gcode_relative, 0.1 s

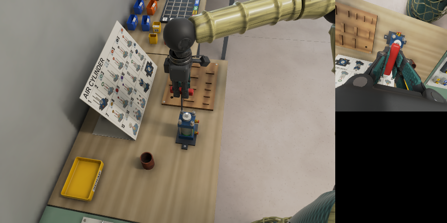R 673 -190 256, -1 0 -100, -31 95 0, 17. Base. Camera 403 276 921, 33 -46 -83, -86 -51 -7

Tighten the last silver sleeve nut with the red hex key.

G91 G1 X0.2 Y0.6 Z0.0 A0.0 B0.1 C-11.1 S0.0
